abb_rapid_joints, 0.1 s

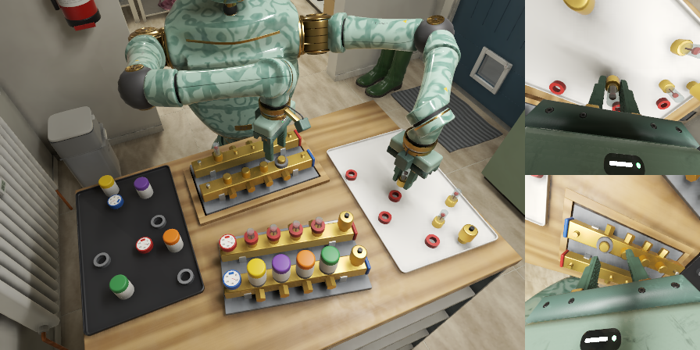R joints 119 -1 -87 84 -113 115 -3, 453 79 126, 0 0 -100, 78 -63 0, 46. L joints 128 61 -116 92 133 -102 0, 539 390 56, 1 0 -100, 87 50 1, 24. Torso joints 216. Base. Camera 1056 15 767, -63 3 -78, 10 99 -4
T_ROB_R: MoveAbsJ [119.3,-1.1,-87.4,84.2,-112.9,114.8,-3.1], vmax, fine, tool0;
T_ROB_R: g_MoveTo 46.4;
T_ROB_L: MoveAbsJ [128.1,60.8,-116.0,92.4,132.8,-101.8,0.0], vmax, fine, tool0;
T_ROB_L: g_MoveTo 23.9;
Set_torso [216.1];
Set_base [0.0,0.0,0.0];

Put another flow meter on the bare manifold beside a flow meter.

T_ROB_R: MoveAbsJ [121.7,7.0,-88.2,87.0,-111.3,116.3,-9.8], vmax, fine, tool0;
T_ROB_L: MoveAbsJ [134.5,57.2,-120.1,101.1,136.2,-100.4,19.5], vmax, fine, tool0;
T_ROB_L: g_MoveTo 0.5;
Set_base [-0.1,0.0,0.0];
